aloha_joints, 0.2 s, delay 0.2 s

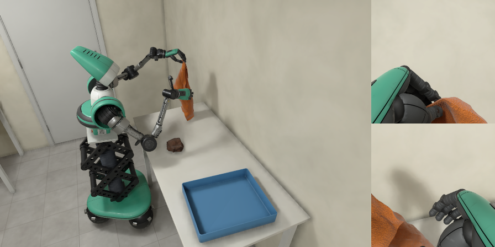R joints 45 19 -12 116 40 -80 70, 573 -79 322, 25 81 -53, 96 -29 2, 52, tips 15 13 124, 21 80 125, 4 80 126, -13 81 121, -27 83 110. L joints 91 37 -48 101 42 -60 37, 631 70 488, 66 -26 -70, -65 26 -71, 1, tips 15 -39 125, 22 -56 127, 2 -54 128, -13 -48 122, -28 -49 109. Torso joints 239. Base. Camera 49 -1519 1123, 28 77 -57, 93 -36 -3
[1.581, 0.637, -0.835, 1.763, 0.740, -1.047, 0.643, 0.01, 0.015, -0.039, 0.125, 0.022, -0.056, 0.127, 0.002, -0.054, 0.128, -0.013, -0.048, 0.122, -0.028, -0.049, 0.109, 0.789, 0.337, -0.203, 2.030, 0.690, -1.389, 1.222, 0.55, 0.015, 0.013, 0.124, 0.021, 0.080, 0.125, 0.004, 0.080, 0.126, -0.013, 0.081, 0.121, -0.027, 0.083, 0.110, 0.239, 0.000, 0.000, 0.000]

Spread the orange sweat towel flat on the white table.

[1.580, 0.638, -0.835, 1.764, 0.740, -1.046, 0.644, 0.00, 0.022, -0.084, 0.097, 0.019, -0.025, 0.112, 0.006, -0.034, 0.117, -0.013, -0.047, 0.122, -0.028, -0.050, 0.109, 0.921, 0.314, -0.181, 1.781, 0.994, -1.378, 0.937, 0.46, 0.015, 0.019, 0.124, 0.021, 0.075, 0.125, 0.004, 0.076, 0.125, -0.013, 0.079, 0.121, -0.027, 0.080, 0.109, 0.239, 0.000, 0.000, 0.000]
